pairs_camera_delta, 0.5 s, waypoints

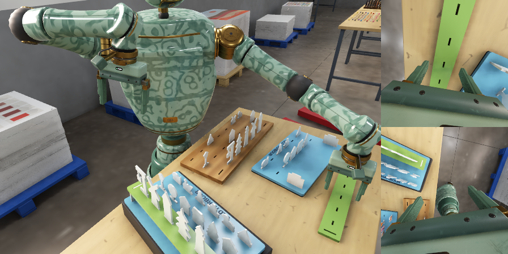R -185 -63 725, -13 86 49, -96 -23 15, 110. L 462 193 802, 4 86 52, -81 -28 52, 75. Base. Camera 627, -3 -86 -52

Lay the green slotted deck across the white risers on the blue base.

R: position x=+0 y=+0 z=+0 | L: position x=+2 y=+17 z=+8 rotation rx=+0.0 ry=-0.5 rz=-0.1 | base forward=+0 left=+0 turn_left=+0.0
